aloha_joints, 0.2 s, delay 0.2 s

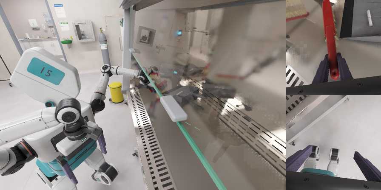R joints 147 18 -114 84 -38 95 -123, 395 -79 148, 0 0 -100, 0 -100 0, 128. L joints 36 131 -39 106 -94 79 81, 250 707 62, 4 59 -81, 100 -6 0, 23. Torso joints 92. Camera 756 -226 629, -48 72 -49, 84 53 -5
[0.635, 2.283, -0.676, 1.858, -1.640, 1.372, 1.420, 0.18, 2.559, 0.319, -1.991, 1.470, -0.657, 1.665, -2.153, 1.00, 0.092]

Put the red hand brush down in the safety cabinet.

[0.674, 2.312, -0.743, 1.912, -1.653, 1.351, 1.456, 0.00, 2.560, 0.320, -1.992, 1.472, -0.657, 1.663, -2.153, 1.00, 0.092]
